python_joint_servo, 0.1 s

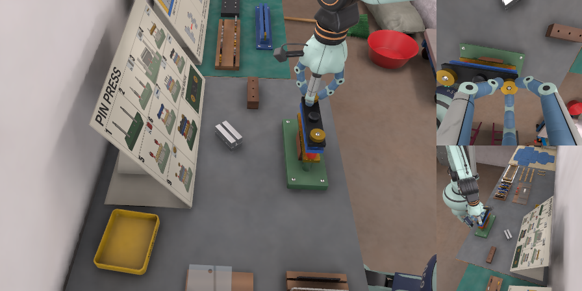R joints 29 9 101 6 59 59, 393 -210 148, 1 0 -100, 0 -100 0, 23, tips 0 -20 146, 17 10 146, -17 10 146. Torso joints 155. Base. Camera 356 408 689, 25 -58 -78, -92 -39 0
arm.servo_j([0.500, 0.162, 1.765, 0.109, 1.037, 1.024])
arm.gripper.move(0.023)
arm.move_thumb(0.000, -0.020, 0.146)
arm.move_index(0.017, 0.010, 0.146)
arm.move_middle(-0.017, 0.010, 0.146)
torso.move(0.155)
base.move(0.000, 0.000, 0.000)

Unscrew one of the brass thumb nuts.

arm.servo_j([0.502, 0.159, 1.767, 0.112, 1.039, 0.533])
arm.gripper.move(0.009)
arm.move_thumb(0.000, -0.004, 0.138)
arm.move_index(-0.004, -0.003, 0.134)
arm.move_middle(0.003, -0.001, 0.135)
